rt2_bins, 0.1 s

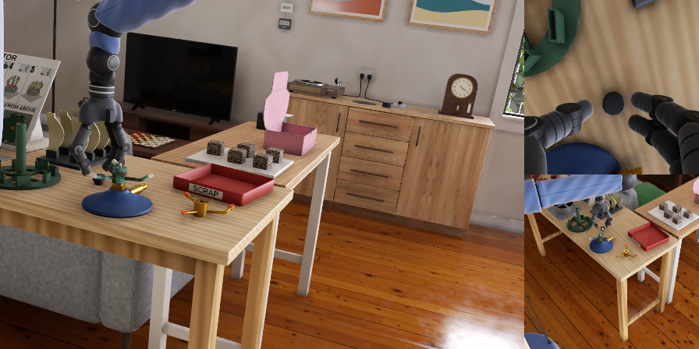R 587 -692 49, 0 0 -100, 12 -99 0, 44, tips 0 -34 176, 15 32 178, -15 32 178. Base. Camera -625 -103 431, 70 -67 -26, -66 -74 12

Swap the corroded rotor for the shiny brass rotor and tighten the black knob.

0 125 129 142 128 127 110 182 128 128 128 128 128 128 128 128 128 128 128 128
